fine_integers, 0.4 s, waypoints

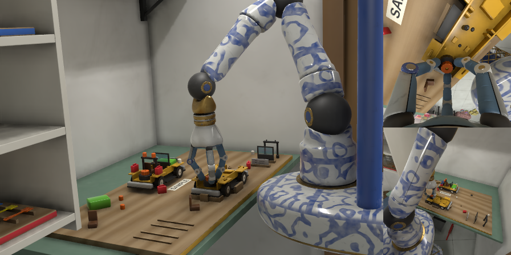R 370 52 74, -2 -4 -100, -100 -6 2, 32, tips 0 -24 147, 21 12 147, -21 13 146. Base. Camera -203 1212 471, 46 -86 -20, -89 -46 -6
37024,5214,7364,22541,-21246,163,3230,0,-2394,14659,2084,1230,14675,-2084,1251,14647,0,0,0

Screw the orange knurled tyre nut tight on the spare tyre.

37006,5183,7355,22491,-21297,158,2094,0,-1732,14682,1584,930,14675,-1684,951,14647,9,9,3
